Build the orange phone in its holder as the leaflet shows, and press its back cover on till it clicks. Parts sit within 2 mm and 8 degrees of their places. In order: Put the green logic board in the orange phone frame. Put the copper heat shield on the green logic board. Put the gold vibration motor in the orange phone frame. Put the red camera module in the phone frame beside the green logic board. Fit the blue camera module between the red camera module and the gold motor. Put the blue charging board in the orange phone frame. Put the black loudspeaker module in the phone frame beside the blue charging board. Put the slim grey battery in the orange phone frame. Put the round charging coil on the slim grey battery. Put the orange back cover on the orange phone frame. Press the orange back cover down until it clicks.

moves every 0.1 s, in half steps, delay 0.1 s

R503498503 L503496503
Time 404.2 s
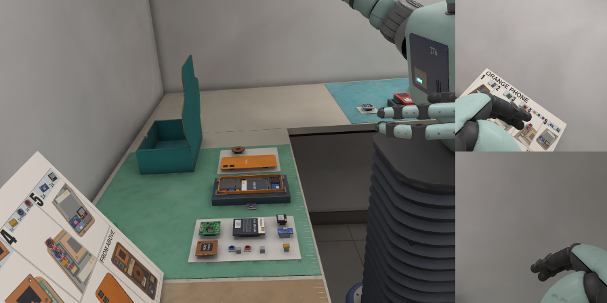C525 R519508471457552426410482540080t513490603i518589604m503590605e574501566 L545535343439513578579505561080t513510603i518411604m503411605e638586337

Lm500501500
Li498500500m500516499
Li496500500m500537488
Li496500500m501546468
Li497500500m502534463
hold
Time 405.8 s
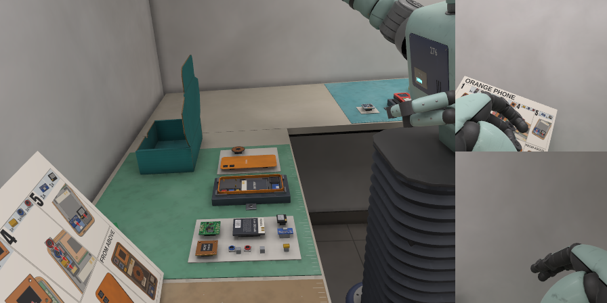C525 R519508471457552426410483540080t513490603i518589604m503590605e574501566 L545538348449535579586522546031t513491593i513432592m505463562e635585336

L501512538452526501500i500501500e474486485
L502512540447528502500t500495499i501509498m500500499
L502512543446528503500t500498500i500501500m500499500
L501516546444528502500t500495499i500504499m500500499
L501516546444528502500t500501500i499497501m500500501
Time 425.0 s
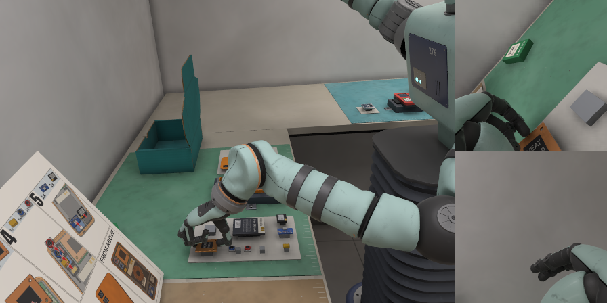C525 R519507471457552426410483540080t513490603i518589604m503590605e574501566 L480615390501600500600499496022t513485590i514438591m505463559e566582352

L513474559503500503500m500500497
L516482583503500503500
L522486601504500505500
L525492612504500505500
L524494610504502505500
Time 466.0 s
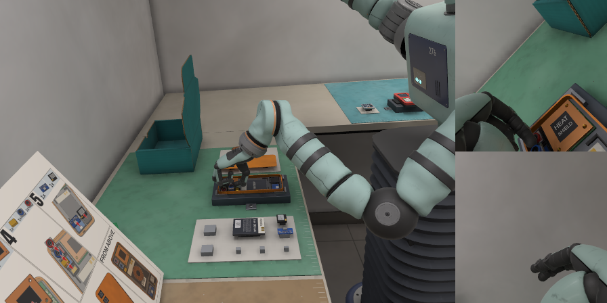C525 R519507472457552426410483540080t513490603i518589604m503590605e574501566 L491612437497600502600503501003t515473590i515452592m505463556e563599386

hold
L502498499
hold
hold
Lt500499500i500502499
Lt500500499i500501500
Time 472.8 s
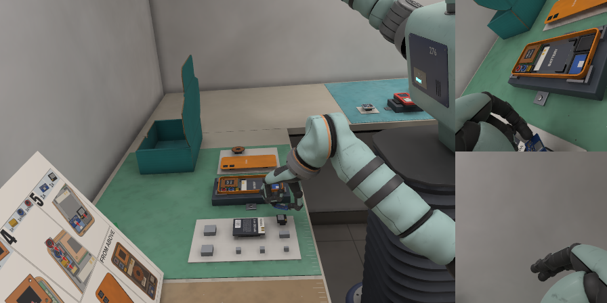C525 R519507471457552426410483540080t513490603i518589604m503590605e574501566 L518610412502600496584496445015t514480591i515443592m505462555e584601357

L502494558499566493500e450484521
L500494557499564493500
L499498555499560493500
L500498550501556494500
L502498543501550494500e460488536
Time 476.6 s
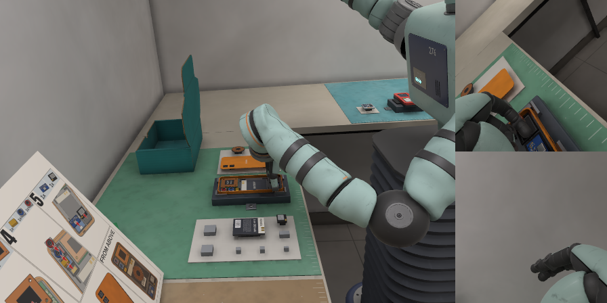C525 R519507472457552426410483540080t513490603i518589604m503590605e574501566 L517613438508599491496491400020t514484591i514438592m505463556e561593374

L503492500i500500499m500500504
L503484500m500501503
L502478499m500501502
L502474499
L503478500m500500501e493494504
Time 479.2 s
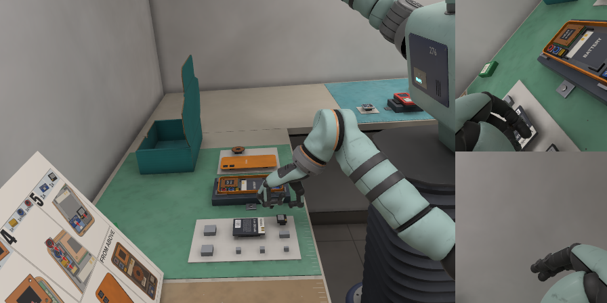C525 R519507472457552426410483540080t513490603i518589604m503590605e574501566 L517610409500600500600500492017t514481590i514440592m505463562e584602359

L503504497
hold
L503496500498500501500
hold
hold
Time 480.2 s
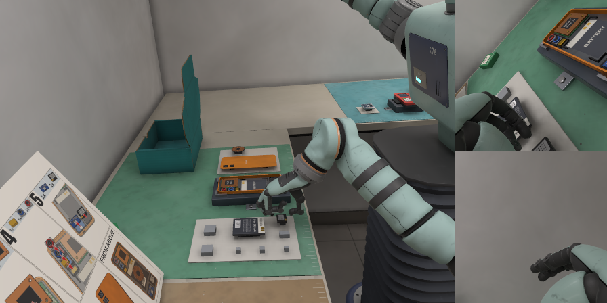C525 R519507472457552426410483540080t513490603i518589604m503590605e574501566 L518615409500600501600500496017t514481590i514440592m505463562e587604360

L500506500
L500502500
L503500500
hold
hold
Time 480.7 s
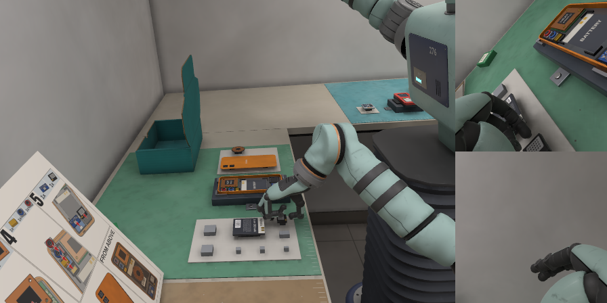C525 R519507472457552426410483540080t513490603i518589604m503590605e574501566 L518617409500600501600500495017t514481590i514440592m505463562e588604359

Lt500498500i500503500
Lt500495500i500505500
hold
Li501505500
Lt500498500i501505500
Lt500498500i501505500
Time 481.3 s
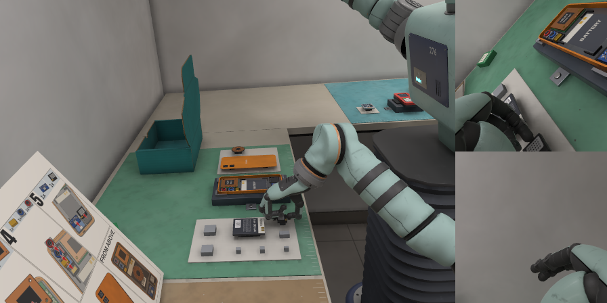C525 R519507472457552426410483540080t513490603i518589604m503590605e574501566 L518617409500600501600500495009t515477590i515446592m505464562e588604359

Lt500502500i500501500
Lt500499499i500502498m500500499
L502496499t500498499i500503498m500500497
L502486499t500496499i500504499
L503474503m500500497
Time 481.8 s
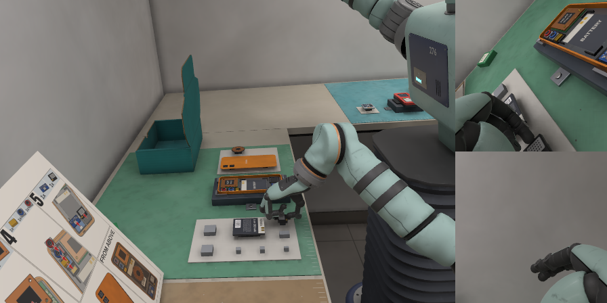C525 R519507472457552426410483540080t513490603i518589604m503590605e574501566 L517616409500600501600500496008t514476590i515448591m505463560e588604359

L503464516i501505499m500500497
L501460533500500497500t501496498
L499470558502500493500m500500497
L499480581505500493500
L502488590505500493500
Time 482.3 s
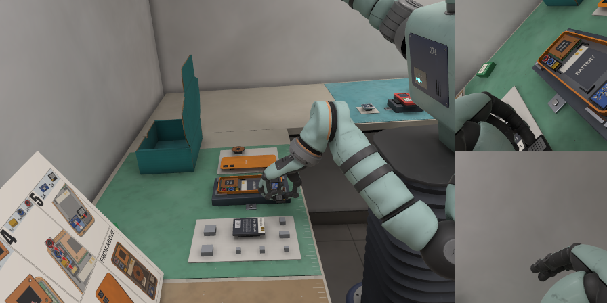C525 R519507471457552426410483540080t513490603i518589604m503590605e574501566 L517609419503600502600497496008t515476591i515448593m505463556e580604366

L500494588505500493500
L501498580505500493500
L502502568503500495500
L502504553502500496500
L502506540503500497500
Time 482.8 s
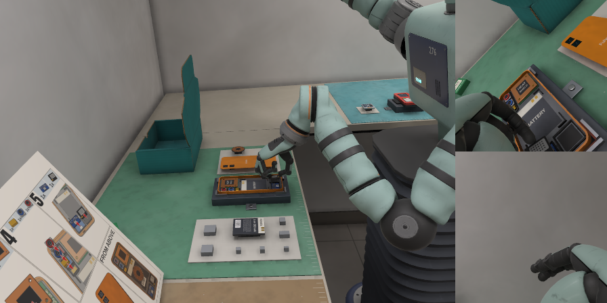C525 R519507472457552426410483540080t513490603i518589604m503590605e574501566 L518609441509599505600491496007t515476590i515448593m505463555e571605385

L502510527
L501510514502500499500
L502504506
hold
hold
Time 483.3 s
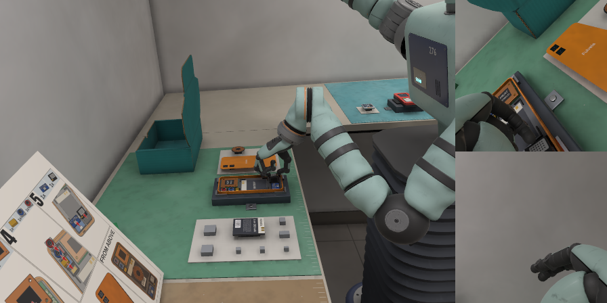C525 R519507472457552426410483540080t513490603i518589604m503590605e574501566 L518611446511599506599489496007t515476590i515448593m505463555e570605389

L502496496516498500500
L501496494528496500500
L499498493531496500500t499497499i501505497m500499499
L499498493527496501500
L502496496516498500500
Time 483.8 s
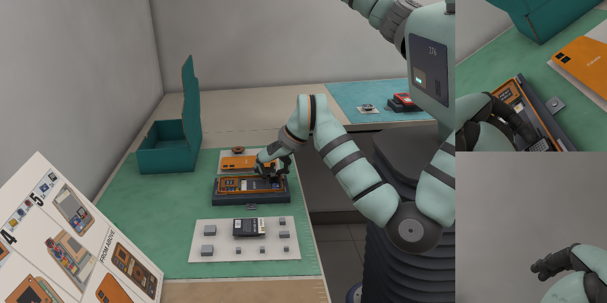C525 R519507472457552426410483540080t513490603i518589604m503590605e574501566 L517611446511596525599490496008t515476591i515448592m505463554e573607385

hold
hold
L500502500497494497500
L500508500495492494500
L501508502496494495500
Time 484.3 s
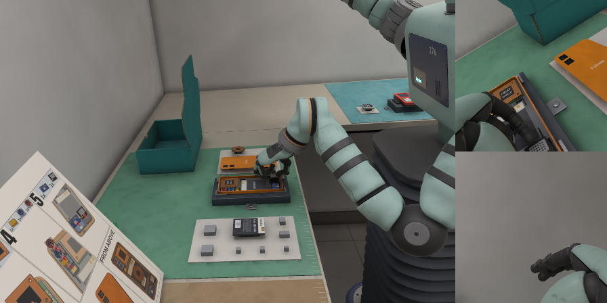C525 R519507472457552426410483540080t513490603i518589604m503590605e574501566 L517612446512595529599488499008t515476591i515448592m505462554e575607383

L503504500
L502502499
hold
hold
hold
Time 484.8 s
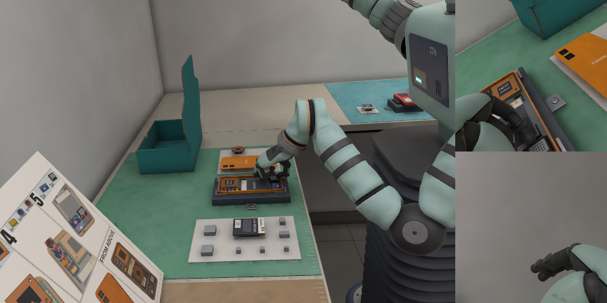C525 R519507472457552426410483540080t513490603i518589604m503590605e574501566 L517613446512595528599487501008t514476591i515449592m505462554e575608385

Lt500498499i500502499
Lt500499500i500500501
Lt500501500i500499500
Lt500502500i500498500
Lt500503500i500497500
Lt500504500i500496500
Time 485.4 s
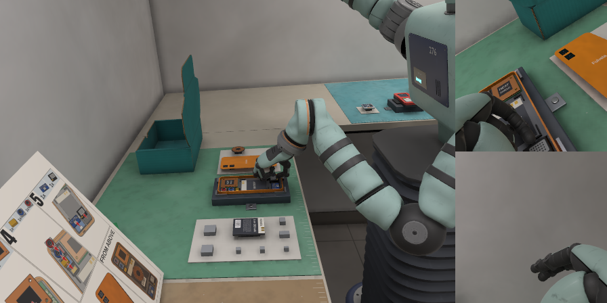C525 R519508472457552426410483540080t513490603i518589604m503590605e574501566 L517613446512595528599487501009t514477591i515448592m505462554e575608385

Lt499505500i499495500
Lt499505500
Lt499505500
Lt499505501i501500500
L504490499t499506501i500501500
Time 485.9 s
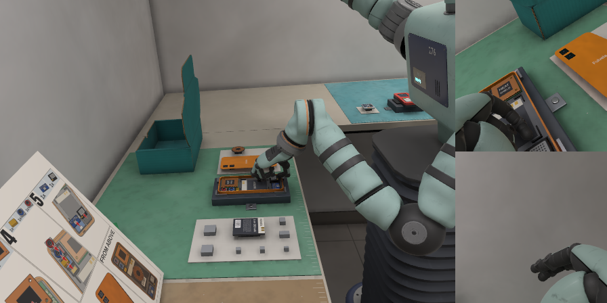C525 R519508472457552426410483540080t513490603i518589604m503590605e574501566 L517614446513595528599487501015t514480590i515442592m505462554e575608385

L504482499i500501500
L504476499t500501501i500499500m500500502
L503474500t500496500i499499500m500501505
L501478502m500501506
L500488500t500497499m500500505
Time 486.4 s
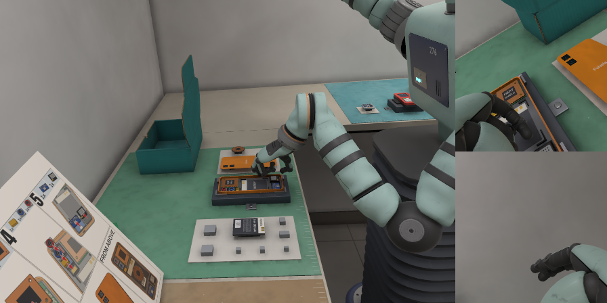C525 R519507472457552426410483540080t513490603i518589604m503590605e574501566 L517609446512595528599487501018t514483591i515442592m505463556e574607386

Lm500500503
Lm500500502
Lt500499500
L501494494500496500500t499506500i499494500m500500501
L497488487497488497500t498511501i499488500
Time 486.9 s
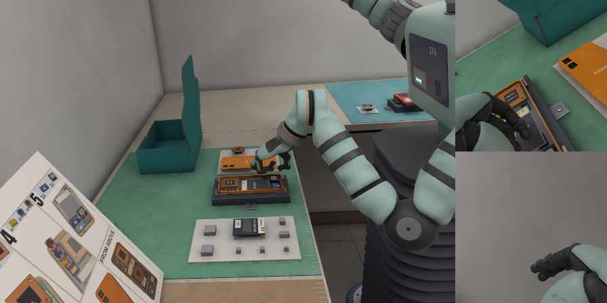C525 R519507472457552426410483540080t513490603i518589604m503590605e574501566 L517608446512595528599487502014t514480591i514442592m505463562e573607386

L492484475493474495500t499515506i499484506
L487484459486460493500e486494524
L485488453484452493500e478488518
L483490454485452494500t500504502e460470483
L481492456485452494500t500502501i500500501e425422416
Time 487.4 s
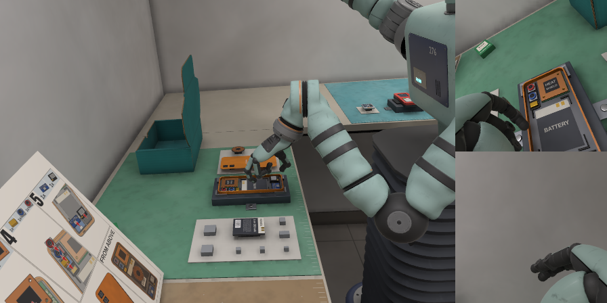C525 R519508472457552426410483540080t513490603i518589604m503590605e574501566 L513606437510597523592483535039t513496596i513425598m505463562e570605390

L484494456488456495500e419394399
L488496458491462495500e438396422
L493496470492468496500e438370434
L494496477492470496500e426306442
L494498474492470496500e433262472
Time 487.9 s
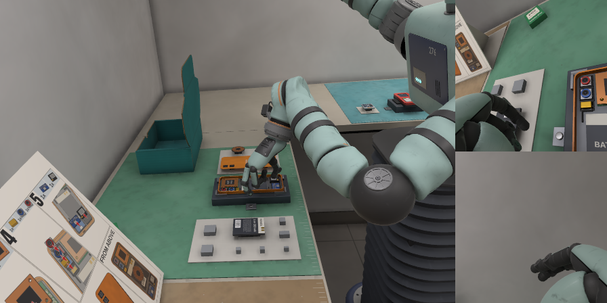C525 R519507471457552426410483540080t513490603i518589604m503590605e574501566 L509606427506599514573486567040t513497597i513425598m505463562e551578369

L491498471495470497500e455264521
L489496468495470497500e479294556
L488492466493470498500e493346576
L488494463493468498500e499394581
Re498502501 L484502456492458499500e503418594
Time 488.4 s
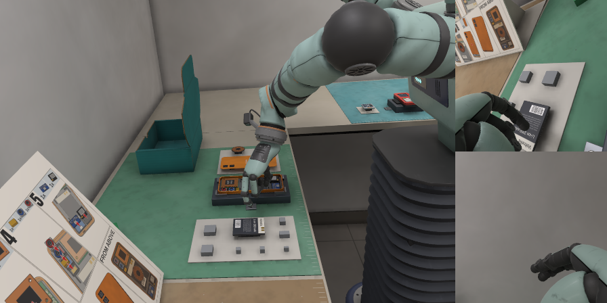C525 R519508472457552426410483540080t513490603i518589604m503590605e574501566 L506606418504599509550490586040t513497597i513425598m505463562e541521376

L479506447487446500500e503442601
L480508451487450503500e498480585
L485512460488460502500e494504559
L493514472493472501500e492516540
L499514483496484501500e493516529
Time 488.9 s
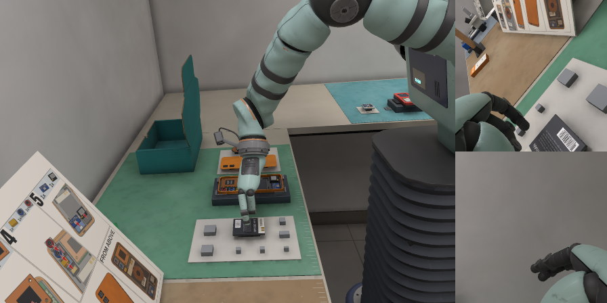C525 R519507472457552426410483540080t513490603i518589604m503590605e574501566 L500609406501600501509499600040t513497597i513425598m505463562e542509398

L501510492
hold
L504500499500500500500
hold
hold
L503504497
